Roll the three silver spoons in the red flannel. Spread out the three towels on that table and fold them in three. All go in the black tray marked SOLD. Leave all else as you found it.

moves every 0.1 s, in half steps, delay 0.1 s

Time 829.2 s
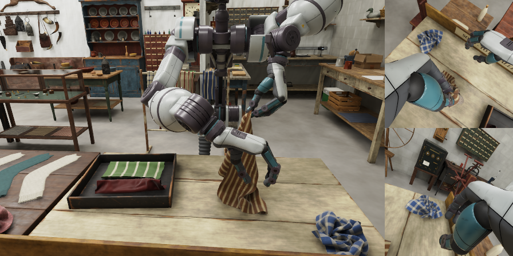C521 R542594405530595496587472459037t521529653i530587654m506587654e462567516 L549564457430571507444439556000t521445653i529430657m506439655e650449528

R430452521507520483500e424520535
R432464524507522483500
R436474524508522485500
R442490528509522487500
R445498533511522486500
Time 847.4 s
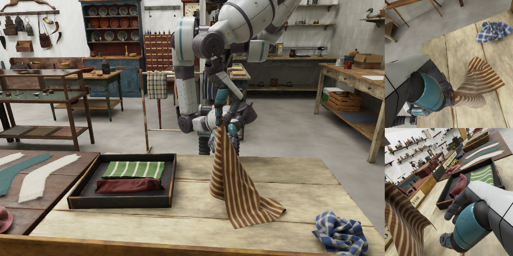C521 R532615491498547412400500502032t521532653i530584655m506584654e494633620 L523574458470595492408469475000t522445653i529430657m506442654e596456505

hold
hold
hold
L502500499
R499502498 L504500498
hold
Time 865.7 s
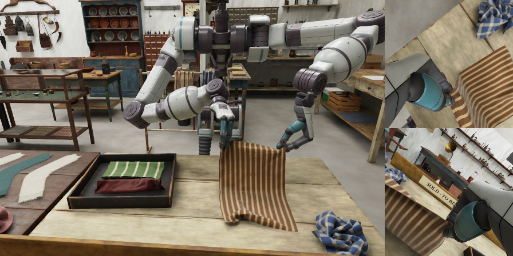C521 R530604478496593462504462407000t519548654i526564655m506564654e430601562 L582605472430571508430429507000t522445653i529430657m506441654e684502535

R507546546e492520539 L506546548
R508546547e492518539 L507544546
R505546547e492516539 L505542547
R503548547e492516539 L505544547e513526518
R502548546e492516539 L504542545e518540523
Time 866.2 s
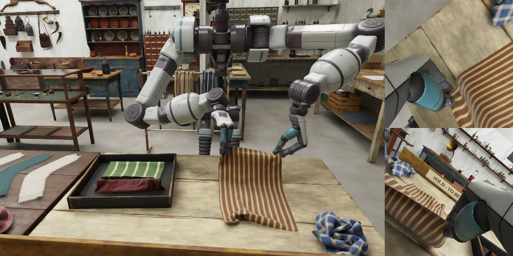C521 R532616489496593462504463407000t519548654i526564655m506564654e428606572 L584616483430571508430429507000t522445653i529430657m506441654e688509539

R504546545e494516538 L506540544e515536522
R505542542e495514536 L505538542
R504538540e494510534 L504536540
R503536538e496510533 L503534538
R501532535e497508530 L503530534
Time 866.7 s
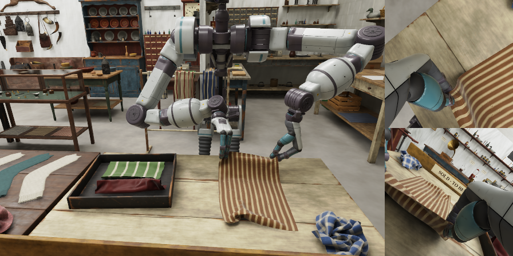C521 R533628502496593462504463407000t519548654i526564655m506564654e426610583 L585627496430571508430429507000t522445653i529430657m506441654e692517544

R502530532e495508527 L503528534e508522516
R503526530e496506524 L504524531e510530522
R503524530e497506521 L505524529
R504520527 L503520525
R503518525 L503518525
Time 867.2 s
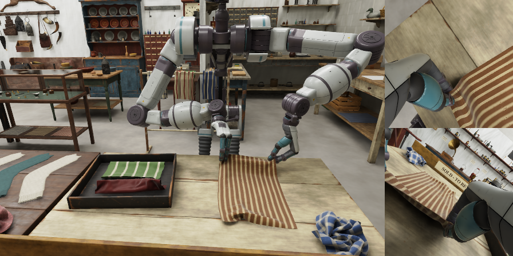C521 R534636511496593463504463407000t519548654i526564655m506564654e426612590 L586635505430571508430429507000t522445653i529430657m506441654e694522548

R501514520 L502514521
R501512515 L502512517
R500506509
hold
R500500500 L500500500
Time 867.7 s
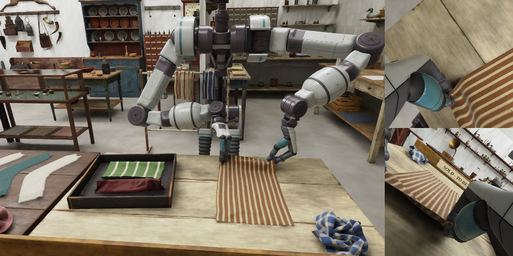C521 R534639515496593463504463407000t519548654i526564655m506564654e425614594 L586637509430571508430429507000t522445653i529430657m506441654e695524550

hold
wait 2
R500502509 L502500508
R501504515 L503502516
R500506522 L504504522
R501508524e494500512 L505504524
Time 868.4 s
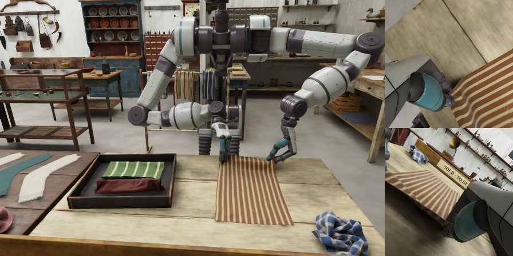C521 R535639516496593463504463407000t519548654i526564655m506564654e425614595 L586638510430571508430429507000t522445653i529430657m506441654e695524551

R501508524e494500510 L504502522
R500506518 L503502516
R498504510 L502502508
hold
hold
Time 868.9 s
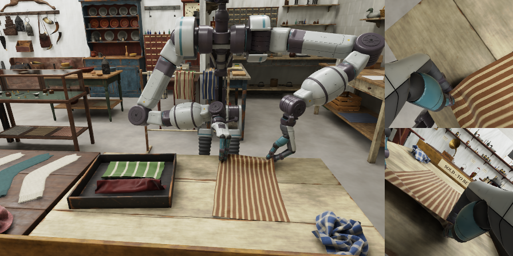C521 R535641522496593463504463407000t519548654i526564655m506564654e425614598 L587639515430571508430429507000t522445653i529430657m506441654e697525554

R498500501t505528489 L503498501t502478490i500523491
R499500503t504517493i503489496m500500498 L505498502t501489494i500514494m500498498
R498500505t503496498i504509500m500514500 L505496502t500509499i500497497m499483501
R497500508t502481500i502523501m500521501 L508496503t499522501i499485499m500477501
R492500511t502478500i502524501m500518501 L512496503t500525501i499481500m500481501
R486498513i501519499m500514500 L517496503i500485500m500485500
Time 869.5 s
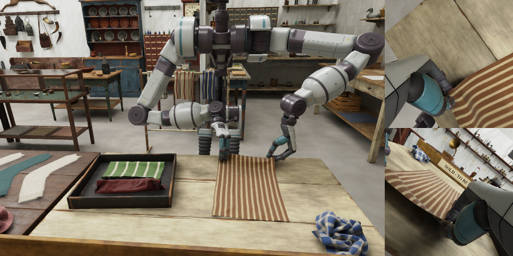C521 R534641523496593463504463407008t521545653i529571655m506575654e424614599 L589638516430571508430429507005t521453652i530427654m506428654e698524555

R482498518t500492500i501506499m500506500 L522496505t500508500i500495499m500493500
R477496522t500499500 L527496505t500501500
R474494524 L531498505i500501500
R474494519e470482512 L531498505
R478494515 L527496505
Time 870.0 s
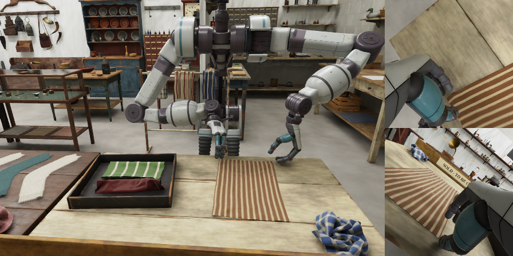C521 R530640527496593463504463407041t521527653i530589655m506588654e419611604 L594637517430571508430429507036t521470653i530414654m506414654e701523563

R485492510 L521494501
R490490503 L513492498497502499500
R494484496502500499500 L509488496494506496500
R496478491504500500500 L505482493492512493500
R495472485506500499500 L504476489489514492500
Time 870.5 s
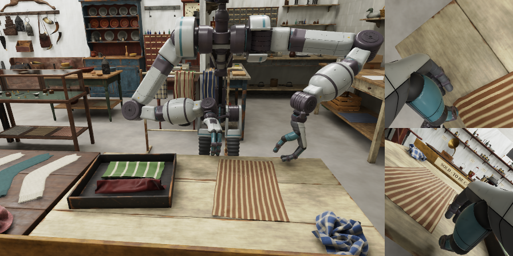C521 R525637530496593463504463407040t522528653i530588655m506588654e414608605 L600635517430571508429430510035t521470653i530414654m506414654e704522569

R495468480506500499500e497492470 L503472488485518492500
R494464478508500498500 L502470486483522488500
R495462476509498500500 L501466484480524487500
R495460476509498500500 L499464485480524487500
R495460476509500500500 L501466484480524487500e501488502
